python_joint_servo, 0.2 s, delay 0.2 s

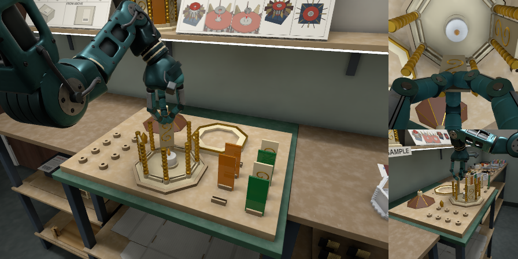R joints 16 11 102 -39 -104 -105, 417 -162 956, 6 2 -100, 22 97 3, 2, tips 0 -8 152, 7 4 152, -11 6 153. Torso joints 811. Base. Camera -156 -240 1242, 87 1 -49, 0 -100 -1
arm.servo_j([0.281, 0.192, 1.786, -0.688, -1.816, -1.837])
arm.gripper.move(0.002)
arm.move_thumb(0.000, -0.008, 0.152)
arm.move_index(0.007, 0.004, 0.152)
arm.move_middle(-0.011, 0.006, 0.153)
torso.move(0.811)
base.move(0.000, 0.000, 0.000)

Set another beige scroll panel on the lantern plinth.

arm.servo_j([0.235, 0.187, 1.743, -0.678, -1.760, -1.830])
arm.gripper.move(0.000)
arm.move_thumb(0.000, -0.002, 0.149)
arm.move_index(0.000, -0.001, 0.147)
arm.move_middle(-0.001, 0.001, 0.147)
